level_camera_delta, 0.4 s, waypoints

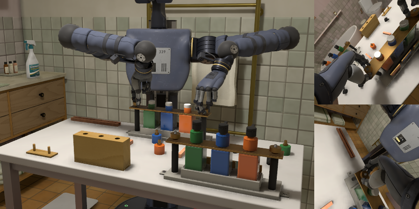R -73 302 1283, 0 100 -1, -18 1 98, 18, tips 14 29 124, 23 63 125, 6 61 125, -9 40 59, -21 40 54. L 167 304 1180, 0 100 0, 68 0 73, 18, tips 16 -31 124, 24 -65 125, 6 -63 125, -10 -40 61, -21 -40 55. Base. Camera 1277, 0 24 97, 100 0 0

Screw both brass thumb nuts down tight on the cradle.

R499500501500578499485t504528489i498486496m500488495r499501498l500501498 L499500501500573500485t501481494i498510497m500509496r500499496l500499497 B500500500
